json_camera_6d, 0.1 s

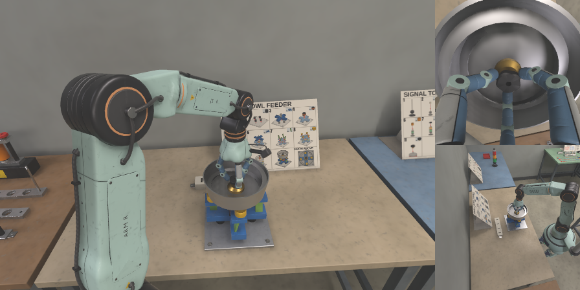R 57 104 796, 5 84 54, -79 36 -49, 37, tips 0 -25 147, 25 14 147, -22 13 147. Base. Camera 718, -5 -84 -54
{"arm": {"position": [0.057, 0.104, 0.796], "rotation": [0.608, 0.404, -0.683, -0.792, 0.363, -0.491], "gripper": 0.037, "thumb": [0.000, -0.025, 0.147], "index": [0.025, 0.014, 0.147], "middle": [-0.022, 0.013, 0.147]}, "base": [0.000, 0.000, 0.000]}

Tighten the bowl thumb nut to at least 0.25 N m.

{"arm": {"position": [0.057, 0.104, 0.795], "rotation": [0.608, 0.404, -0.683, -0.792, 0.363, -0.491], "gripper": 0.018, "thumb": [0.000, -0.003, 0.137], "index": [-0.004, -0.003, 0.131], "middle": [0.006, -0.003, 0.130]}, "base": [0.000, 0.000, 0.000]}
